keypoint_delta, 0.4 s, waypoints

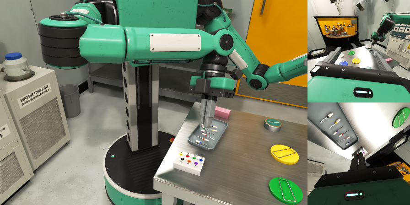R 140 359 494, -13 88 -46, 63 -29 -72, 4. L 503 235 608, -77 7 -63, -61 20 77, 110. Camera 1295, 0 51 86, 100 0 0

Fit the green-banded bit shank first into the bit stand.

R496524486466467460470477476 L499500500501500499501500499
